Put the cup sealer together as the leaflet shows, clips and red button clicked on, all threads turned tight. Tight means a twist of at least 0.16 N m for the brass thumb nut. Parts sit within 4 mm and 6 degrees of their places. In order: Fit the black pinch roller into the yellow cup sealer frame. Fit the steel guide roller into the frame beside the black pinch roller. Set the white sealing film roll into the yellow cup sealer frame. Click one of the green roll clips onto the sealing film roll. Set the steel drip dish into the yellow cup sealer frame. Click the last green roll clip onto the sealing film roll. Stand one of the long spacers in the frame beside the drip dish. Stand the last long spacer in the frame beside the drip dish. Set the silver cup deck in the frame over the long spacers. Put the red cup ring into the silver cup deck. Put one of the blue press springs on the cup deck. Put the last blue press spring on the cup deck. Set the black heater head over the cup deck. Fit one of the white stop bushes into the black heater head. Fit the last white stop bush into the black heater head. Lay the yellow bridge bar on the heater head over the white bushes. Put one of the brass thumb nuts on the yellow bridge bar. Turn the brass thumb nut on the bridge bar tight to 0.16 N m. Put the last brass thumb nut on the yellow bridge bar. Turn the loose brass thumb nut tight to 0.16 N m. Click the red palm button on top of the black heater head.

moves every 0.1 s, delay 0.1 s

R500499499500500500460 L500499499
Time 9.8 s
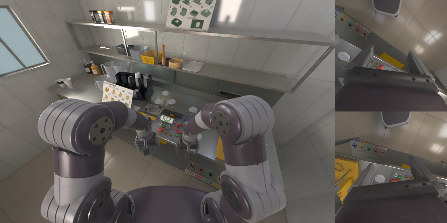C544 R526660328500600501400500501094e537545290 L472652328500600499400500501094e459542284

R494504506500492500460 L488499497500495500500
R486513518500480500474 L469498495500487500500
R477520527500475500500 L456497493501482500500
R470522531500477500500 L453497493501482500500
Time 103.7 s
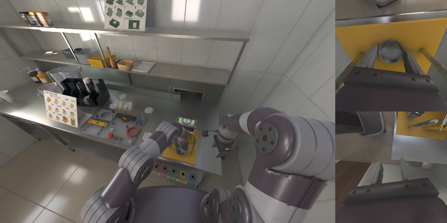C544 R564645322500600500500500600048e550541272 L524713356499600500414499552072e498602320

L492470486
L482477470500500500478
L472479462498499500500
L466477461497499499500
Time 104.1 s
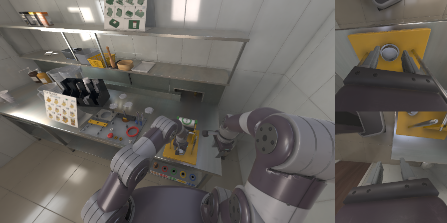C544 R564645322500600499500501600048e549541272 L519702348500600500414500552050e495589316

L461471464495498499500
L457465467494496499500
L456461469493496499500
L456461470493496498500
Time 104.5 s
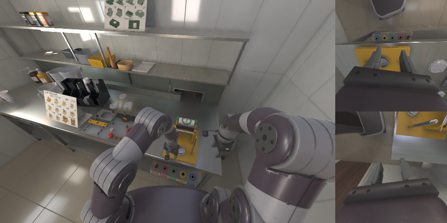C544 R564645322500600499500501600048e550541273 L503688334502600494412505548050e485572310

L462466474492498494500
L469472480492501489500
L483483496496505481500
L494492515502507474500
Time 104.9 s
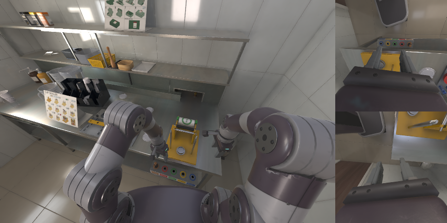C544 R564645322500600500500500600048e550541273 L489675325515598484414521546050e470559303

L496497533511506472500
L492497544520503475500
L485500553525501482500
L480504559526500489500
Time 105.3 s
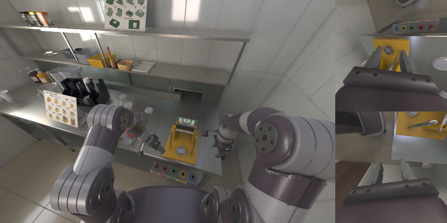C544 R564645322500600500500500600048e550541273 L487674340550587500430541558050e457563305

L482511561522499495500
L486516563519499500500
L488519564517499501500
L488519563516498501500
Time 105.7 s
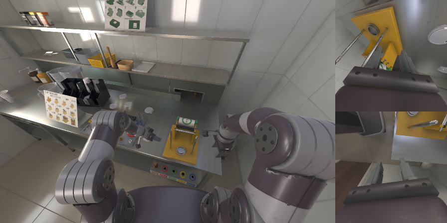C544 R564645322500600500500500600048e550541273 L481679363556580522432528568050e450575312

L488519562516498501500
L488518561517499501500
L488518561517499501500
L489517560516498501500
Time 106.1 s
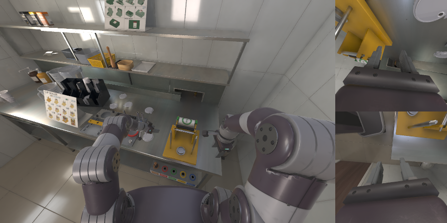C544 R564645322500600500500500600048e550541272 L475688393555572542432510572050e447592321

L493511541511498501500
L497504517
hold
hold
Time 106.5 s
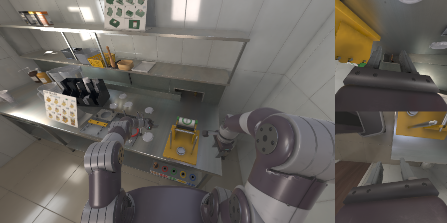C544 R564645322500600500500500600048e550541272 L473693407554567551431501572050e446606327

hold
hold
L501500500
L501500500
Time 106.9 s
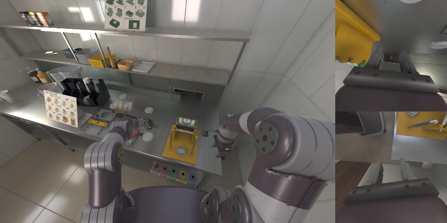C544 R564645322500600500500500600048e550541272 L473693407553567552430500572050e446606327

hold
hold
hold
B502505500
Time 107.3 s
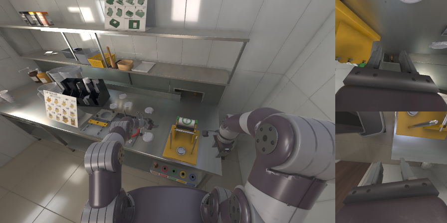C544 R564645322500600500500500600048e550541272 L473693407553567552430500572050e446606327

B506515500
B512527500
B517537500
L495501501 B521547500
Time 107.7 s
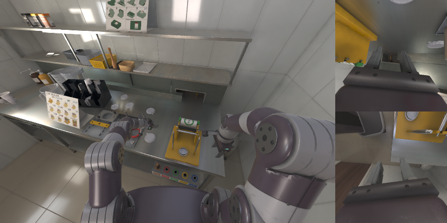C544 R563645322499600500500500600048e547541274 L472692408553567552430500572050e443606328

B523554500
B525557500
B526558501
B525555501
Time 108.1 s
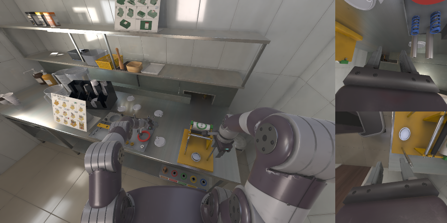C544 R564645322500600500500500600048e553541271 L473693407554567552430500572050e449606326

B523552500
B520545500
B515535500
B510524500
